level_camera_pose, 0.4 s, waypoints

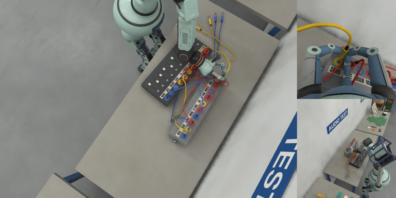R 403 1142 356, 83 31 -46, -50 5 -86, 7, tips 0 -18 132, 7 5 132, -4 6 132. Base. Camera 2143, 0 98 21, 100 0 0
R601786339583531454450505414007t500500500i500500500m500500500 B500500500

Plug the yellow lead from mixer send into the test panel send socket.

R601788339583531454450506414000t500512493i487492489m513489488
